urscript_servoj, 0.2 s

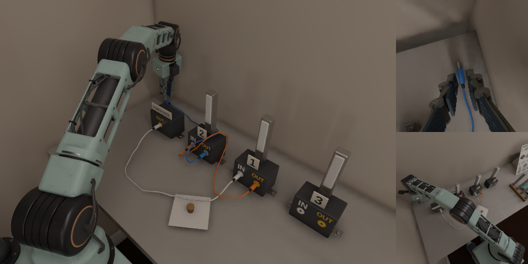R joints -26 57 4 47 4 65 -60, 653 369 48, 11 21 -97, 99 -6 10, 18. Torso joints 230. Camera -37 -382 643, 60 51 -62, 65 -76 1
servoj([-0.4544, 0.9994, 0.0746, 0.8149, 0.0741, 1.1323, -1.0532])
rq_move(222)
set_torso([0.230])

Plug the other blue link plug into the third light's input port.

servoj([-0.4616, 1.0033, 0.0653, 0.8353, 0.0755, 1.1033, -1.0181])
